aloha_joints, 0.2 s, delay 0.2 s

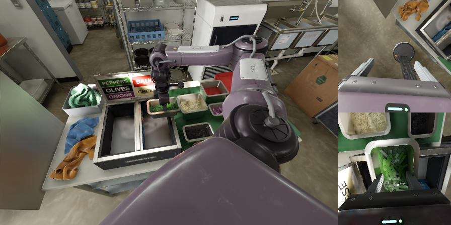R joints 95 70 -103 103 -82 0 69, 438 -369 205, -1 0 -100, -80 60 1, 62. L joints 0 146 33 114 -82 61 137, 366 251 535, 0 0 -100, 0 -100 0, 110. Torso joints 926. Base. Head -47 52. Camera 106 -58 731, 42 -45 -79, -73 -68 0
[-0.005, 2.548, 0.573, 1.993, -1.427, 1.073, 2.393, 1.00, 1.651, 1.230, -1.791, 1.798, -1.432, -0.004, 1.205, 0.56, 0.926, 0.000, 0.000, 0.000, -0.818, 0.901]

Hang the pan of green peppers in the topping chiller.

[0.007, 2.550, 0.567, 2.002, -1.418, 1.079, 2.399, 1.00, 1.804, 0.878, -2.024, 1.561, -1.302, 0.152, 1.308, 0.69, 0.927, 0.000, 0.000, 0.000, -0.818, 0.901]
